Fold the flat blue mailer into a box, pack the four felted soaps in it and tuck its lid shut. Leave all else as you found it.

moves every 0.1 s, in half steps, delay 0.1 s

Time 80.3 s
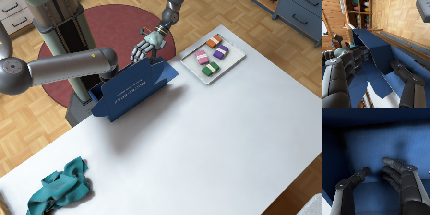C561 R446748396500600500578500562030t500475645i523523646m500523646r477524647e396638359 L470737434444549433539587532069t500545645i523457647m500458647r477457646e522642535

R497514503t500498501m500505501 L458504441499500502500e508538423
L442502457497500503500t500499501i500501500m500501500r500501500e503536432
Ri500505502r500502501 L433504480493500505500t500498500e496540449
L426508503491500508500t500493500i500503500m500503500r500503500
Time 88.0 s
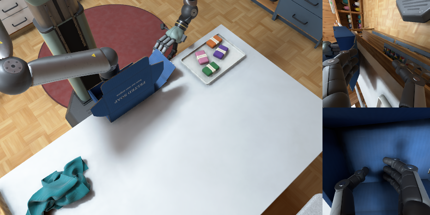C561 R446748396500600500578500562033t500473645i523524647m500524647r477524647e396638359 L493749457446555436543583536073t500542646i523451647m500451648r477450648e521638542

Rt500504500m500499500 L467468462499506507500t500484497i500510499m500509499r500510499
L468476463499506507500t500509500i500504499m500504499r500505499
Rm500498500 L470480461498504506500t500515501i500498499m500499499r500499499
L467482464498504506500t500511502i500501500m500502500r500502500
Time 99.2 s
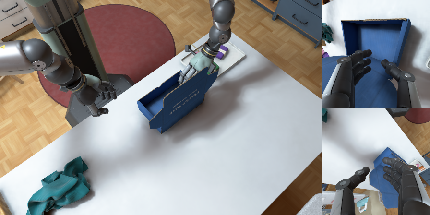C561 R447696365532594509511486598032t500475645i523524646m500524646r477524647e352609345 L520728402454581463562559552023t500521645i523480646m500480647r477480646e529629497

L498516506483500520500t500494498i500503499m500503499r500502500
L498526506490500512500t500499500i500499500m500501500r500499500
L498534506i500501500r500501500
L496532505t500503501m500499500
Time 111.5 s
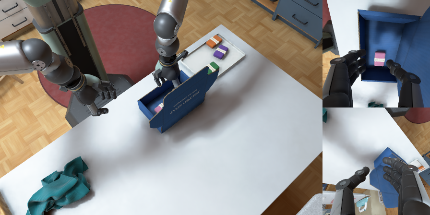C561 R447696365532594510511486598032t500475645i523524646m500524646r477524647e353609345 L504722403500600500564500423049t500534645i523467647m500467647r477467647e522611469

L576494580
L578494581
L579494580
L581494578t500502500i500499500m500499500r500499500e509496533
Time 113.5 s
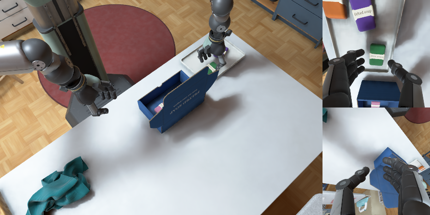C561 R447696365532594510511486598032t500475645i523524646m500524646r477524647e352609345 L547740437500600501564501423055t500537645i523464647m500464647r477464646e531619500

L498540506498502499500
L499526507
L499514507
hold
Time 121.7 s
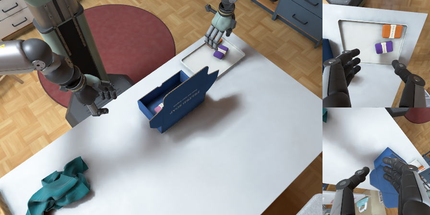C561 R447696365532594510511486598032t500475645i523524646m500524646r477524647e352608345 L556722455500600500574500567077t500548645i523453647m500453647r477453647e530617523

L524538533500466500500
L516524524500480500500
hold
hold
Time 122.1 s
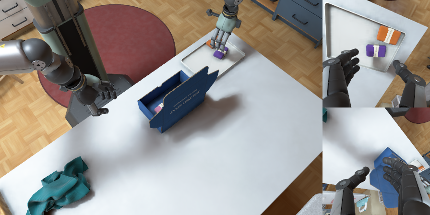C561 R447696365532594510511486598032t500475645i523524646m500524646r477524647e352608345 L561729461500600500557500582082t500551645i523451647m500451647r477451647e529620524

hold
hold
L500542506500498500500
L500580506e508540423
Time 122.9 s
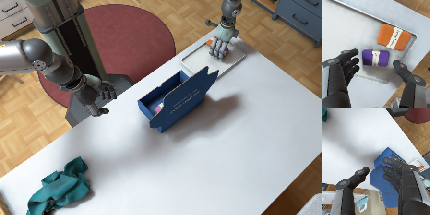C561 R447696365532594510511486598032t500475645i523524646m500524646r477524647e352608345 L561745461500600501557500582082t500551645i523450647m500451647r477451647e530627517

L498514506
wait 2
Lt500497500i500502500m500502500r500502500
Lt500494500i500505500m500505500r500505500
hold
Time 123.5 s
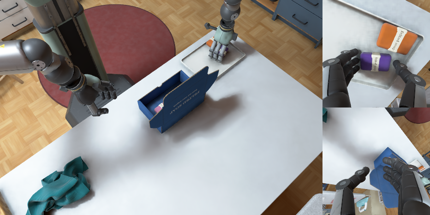C561 R447696365532594510511486598032t500475645i523524646m500524646r477524647e352608345 L561748461500600500557500582082t500551645i523451647m500451647r477451647e530628517

Lt500497500i500505500m500505500r500505500
Li500505500m500505500r500505500
Lt500499500i500505500m500505500r500505500
Lt500498500i500505500m500505500r500505500
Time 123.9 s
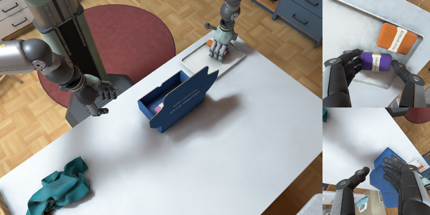C561 R447696365532594510511486598032t500475645i523524646m500524646r477524647e352608345 L561747461500600500557500582071t500546645i523457647m500457647r477457647e530628517

Lt500502500i500505500m500505500r500505500
Lt500501500i500501500m500501500r500501500
Lt500495500i500501500m500502500r500501500
Lt500488499i500503500m500503500r500503500
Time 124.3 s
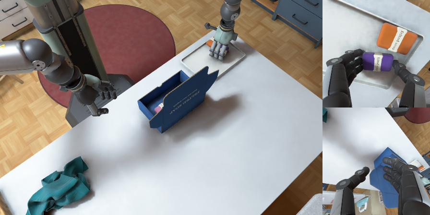C561 R447696365532594510511486598032t500475645i523524646m500524646r477524647e352608345 L561747461500600500557500582069t500547645i523460647m500460647r477460647e530628517

Lt500484498i500505499m500505499r500505499
Li500506499m500506499r500506499
Li500508499m500508499r500508499
Lt500487499i500509499m500509499r500509499
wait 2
L499458504500498500500
L499416504500500500500
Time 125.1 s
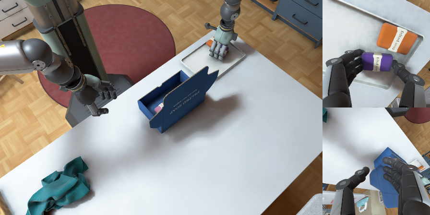C561 R447696365532594510511486598032t500475645i523524646m500524646r477524647e352608345 L561747461500600501557500582067t500545645i523460646m500460646r477460646e530626519

L497412503500512500500
L490432499500526500500
L485444490500532500500
L480450480502534501500e508480447
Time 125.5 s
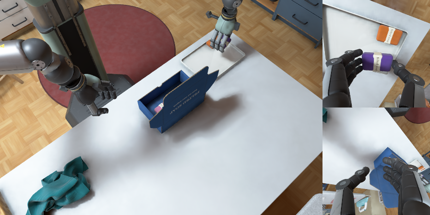C561 R447696365532594509511486598032t500475645i523524646m500524646r477524647e352608345 L559729460501600500567500575067t500545645i523460646m500460646r477460646e529619524

L474456475502534501500e509480440
L470460470502534501500e509484434
L468468470500534500500e511486434
L465474470500534500500
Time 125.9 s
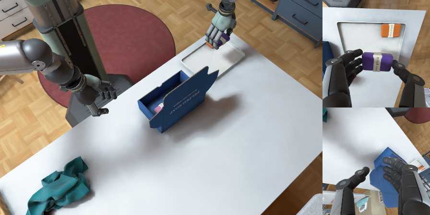C561 R447696365532594510511486598032t500475645i523524646m500524646r477524647e352608345 L554719453500600500583500555067t500545645i523460646m500460646r477460646e530615521

L468480470500534500500
L472490474502534501500
L477498478502534501500
L480500480500536500500
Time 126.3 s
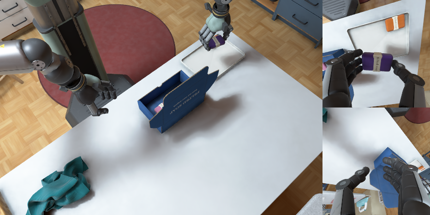C561 R447696365532594510511486598032t500475645i523524646m500524646r477524647e352608345 L547715446500600501595500531067t500545645i523460646m500460646r477460646e531613516

L482502485500534500500
L482504487499534502500
L483506486499534502500
L485506487500534500500
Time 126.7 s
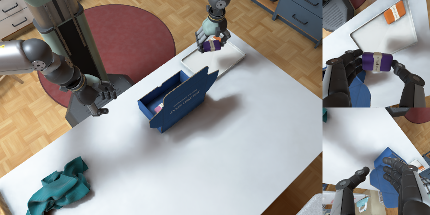C561 R447696365532594510511486598032t500475645i523524646m500524646r477524647e352608345 L543716441500600500600500505067t500545645i523460646m500460646r477460646e531613513

L485506487500534500500
L483506486500534500500
L480506486500534500500
L479506485500534500500e498498428
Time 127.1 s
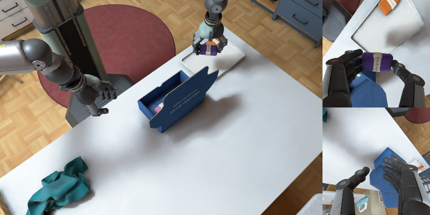C561 R447696365532594510511486598032t500475645i523524646m500524646r477524647e352608345 L540717438500600500598500482067t500545645i523460646m500460646r477460646e531612509

L477508481500534500500e498498425
L475508477498534499500e495500422
L466508472500532500500e495504420
L458506462500528500500
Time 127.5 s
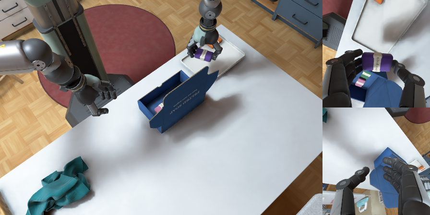C561 R447696365532594510511486598032t500475645i523524646m500524646r477524647e352608345 L534718431500600500589500454067t500545645i523460646m500460646r477460646e531611501

L442506451500524500500
L428508439500520500500
L422508434500518500500
L420508433500520500500
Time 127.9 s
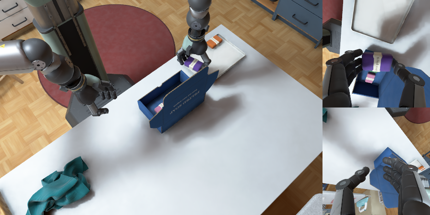C561 R447696365532594509511486598032t500475645i523524646m500524646r477524647e352608345 L521720419500600500579500439067t500545645i523460646m500460646r477460646e528612486

L422508434500518500500
L422510431500518500500e452512376
L426514433500520500500
L432520432498520499500
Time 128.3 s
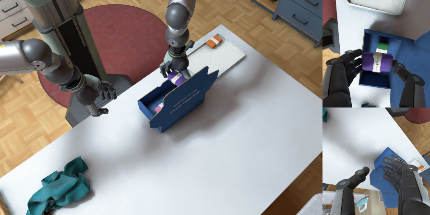C561 R447696365532594510511486598032t500475645i523524646m500524646r477524647e352608345 L506721405500600501571500430067t500545645i523460646m500460646r477460646e524613472

L448540438500512500500
L465560445500506500500
L485576469
L498580493
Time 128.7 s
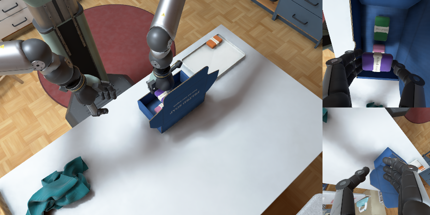C561 R447696365532594510511486598032t500475645i523524646m500524646r477524647e353608345 L493732388500600501563501423067t500545645i523460646m500460646r477460646e512622453

L504560508
L502534510t500490500i500506500m500506500r500506500
L501516508t500497500i500502500m500502500r500502500
Lt500501500i500499500m500499500r500499500
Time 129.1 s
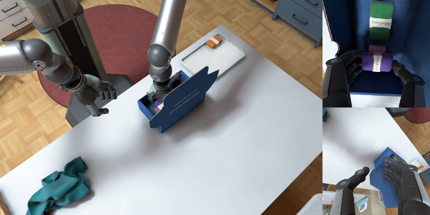C561 R447696365532594509511486598032t500475645i523524646m500524646r477524647e353608345 L494743388500600500563500423067t500545645i523460646m500460646r477460646e510628452

hold
Li500499500m500499500r500499500
Lt500501500i500499500m500499500r500499500
Lt500502500i500497500m500497500r500497500
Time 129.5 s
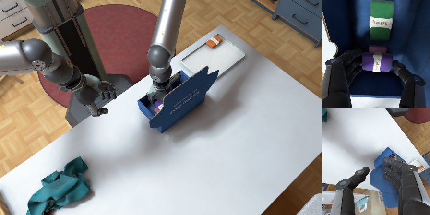C561 R447696365532594510511486598032t500475645i523524646m500524646r477524647e353608345 L494743388500600500563500423072t500547645i523458646m500458646r477458646e510628452

Lt500503500
Lt500502500
Lt500500499i500498500m500498500r500498500
Lt500499500
hold
Lt500499500r500499500
L499494507
L498456512
L502418520
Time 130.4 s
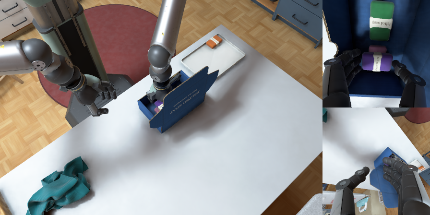C561 R447696365532594510511486598032t500475645i523524646m500524646r477524647e353608345 L494742388500600500563500423075t500548645i523455646m500455646r477455646e510627452

L515414538e511450509
L529432559
L547456568
L560476571
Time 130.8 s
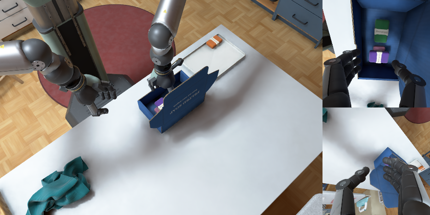C561 R447696365532594510511486598032t500475645i523524646m500524646r477524647e353608345 L497725395501600500563499423074t500547645i523455646m500455646r477455646e518616461

L573488575502498501500
L579490577t500498500i500501500m500501500r500501500
L579492580t500496500i500502500m500502500r500502500
L579494580t500498500i500501500m500501500r500501500
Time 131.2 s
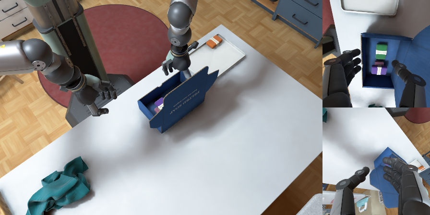C561 R447696365532594510511486598032t500475645i523524646m500524646r477524647e352608345 L514720412500600500564500423074t500547645i523455646m500455646r477455646e528611483

L578494581r500501500e510492537
L577494583t500498500i500502500m500502500r500502500
L573490585t500497500
L565490591500498500500t500493500i500504500m500503500r500503500
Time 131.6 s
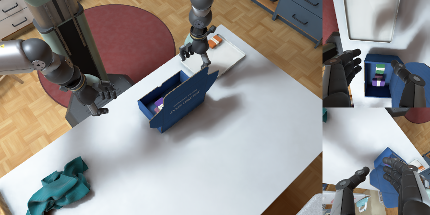C561 R447696365532594510511486598032t500475645i523524646m500524646r477524647e352608345 L529719426500600500564500423071t500545645i523456646m500456646r477456646e530609496

L553488599500496500500t500499500i500501500m500501500r500501500
L543488604t500499500i500502500m500502500r500502500
L540494604501498498500t500499500m500501500r500501500
L541504603501498498500t500495500i500503500m500503500r500503500
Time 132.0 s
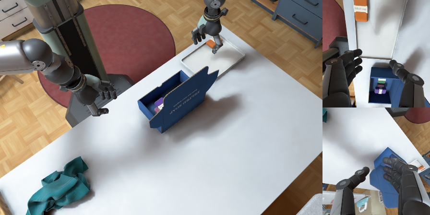C561 R447696365532594510511486598032t500475645i523524646m500524646r477524647e352608345 L542716449500600500565500424065t500542645i523459646m500459646r477458646e530609522

L539524596500498500500t500499500i500502500
L539542593500498500500t500496500i500502500
L539558590t500499500e502536504
L535562579501498498500t500498500e503536490
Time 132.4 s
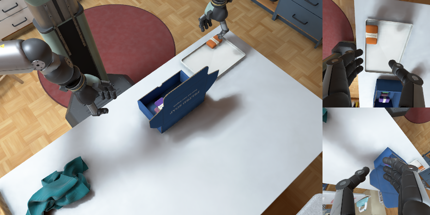C561 R447696365532594510511486598032t500475645i523524646m500524646r477524647e352608345 L550720467500600500566500425061t500539645i523461646m500461646r477461646e527612534

L517542551t500494500i500503500m500503500r500503500
L506514518t500499500i500501500m500501500r500501500
Lt500501500i500501500m500502500r500502500
hold
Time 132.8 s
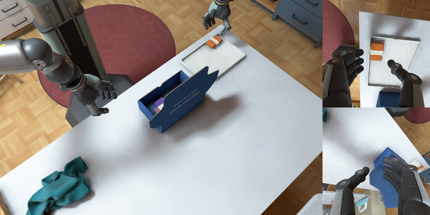C561 R447696365532594509511486598032t500475645i523524646m500524646r477524647e352608345 L555729477500600500567500426056t500536645i523462647m500462647r477462647e525617539

L499508504
L502542501
L501576498499498502500
L500574500
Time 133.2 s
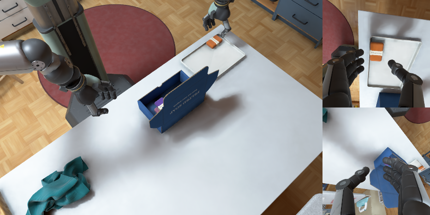C561 R447696365532594510511486598032t500475645i523524646m500524646r477524647e352608345 L555732477500600500567500426057t500538645i523462647m500463647r477463647e526618537

L500554503
L500530503
L502514501
L511504493
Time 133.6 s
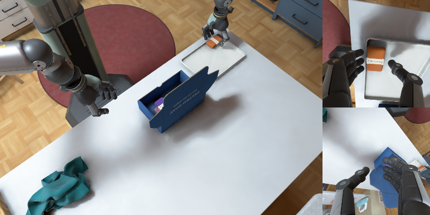C561 R447696365532594510511486598032t500475645i523524646m500524646r477524647e352608345 L555745476500600500568500426057t500538645i523462647m500463647r477463647e528623531

L517502486
L525502477
L529502472
L520502483
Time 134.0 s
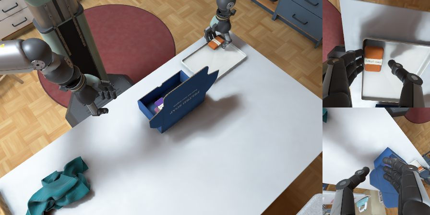C561 R447696365532594509511486598032t500475645i523524646m500524646r477524647e352608345 L558745472499600500568500426058t500538645i523462647m500462647r477461647e529623526

Lr500503500
L500500506
Lr500504500
hold
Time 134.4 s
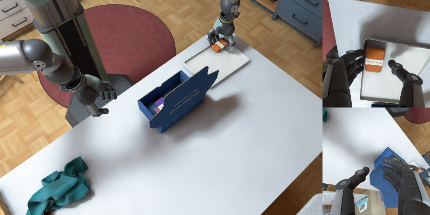C561 R447696365532594510511486598032t500475645i523524646m500524646r477524647e352608345 L561745470500600500568500426057t500538645i523462647m500463647r477462647e529624523

Lr500502500
hold
hold
hold
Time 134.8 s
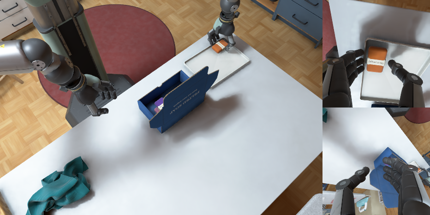C561 R447696365532594510511486598032t500475645i523524646m500524646r477524647e352608345 L561745469500600500568500426057t500538645i523462647m500463647r477463647e529624523

Lr500500499
Lr500499500
L499498504r500499500
L500494506
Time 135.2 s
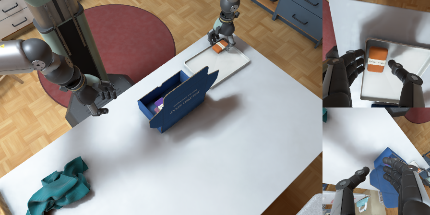C561 R447696365532594510511486598032t500475645i523524646m500524646r477524647e352608345 L561745469500600500568500426057t500538645i523462647m500463647r477463646e529624523

L500494506500502500500
L502498504500506500500
L503502503500508500500
L504502501500506500500
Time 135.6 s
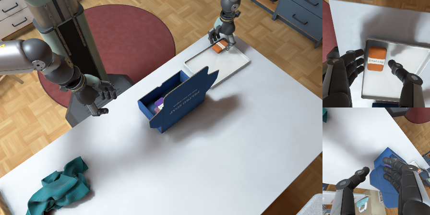C561 R447696365532594510511486598032t500475645i523524646m500524646r477524647e352608345 L561744469500600500565500424057t500538645i523462647m500463647r477463647e529623523

L506502500500504500500
L505502497
L505502497
L508502496
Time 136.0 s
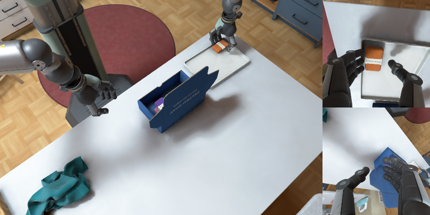C561 R447696365532594510511486598032t500475645i523524646m500524646r477524647e352608345 L563744468500600500564500423057t500538645i523462647m500463647r477463647e530623522

L511502493
L512502489
L513502488
L513502488
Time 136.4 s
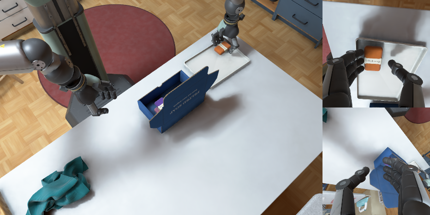C561 R447696365532594510511486598032t500475645i523524646m500524646r477524647e352608345 L565744464500600500564500423057t500538645i523462647m500463647r477463647e530624517

L509502492
hold
hold
L495504512
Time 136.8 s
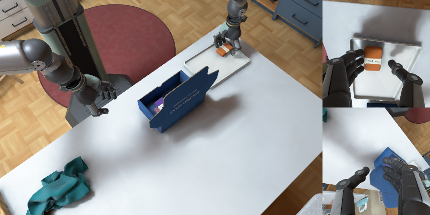C561 R447696365532594510511486598032t500475645i523524646m500524646r477524647e352608345 L567744463500600500564500423057t500538645i523462647m500463647r477463647e530624515

L491506516500498500500
L493508515
L497510510500498500500
L498514506
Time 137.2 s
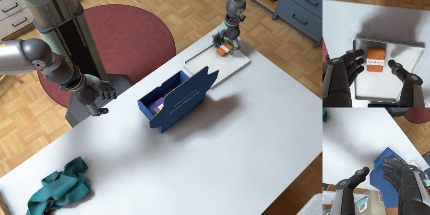C561 R447696365532594510511486598032t500475645i523524646m500524646r477524647e352608345 L566745464500600500565500424057t500538645i523462647m500463647r477463647e530625517

L498514506
L498510506
hold
hold
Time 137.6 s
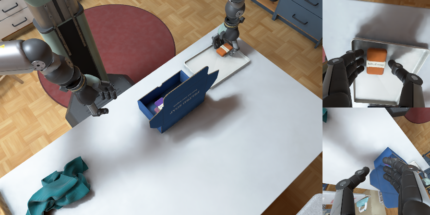C561 R447696365532594510511486598032t500475645i523524646m500524646r477524647e352608345 L565747464500600500565500424057t500538645i523462647m500463647r477463647e530626516

Lt500498500i500502500m500502500r500502500
Lt500495500i500505500m500505500r500505500
hold
Lt500495500i500505500m500505500r500505500
Lt500495500i500505500m500505500r500505500
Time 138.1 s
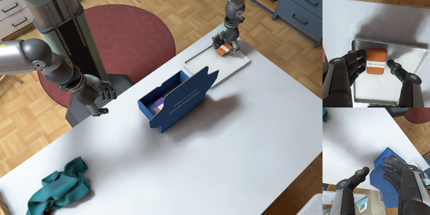C561 R447696365532594510511486598032t500475645i523524646m500524646r477524647e352608345 L565747464500600500565500424050t500535645i523466647m500467647r477467647e530626516

Lt500495500i500505500m500505500r500505500
Lt500495500i500505500m500505500r500505500
Lt500501500i500505500m500501500r500501500
Lt500498500i500501500m500501500r500501500
Lt500492498i500502499m500503499r500503499
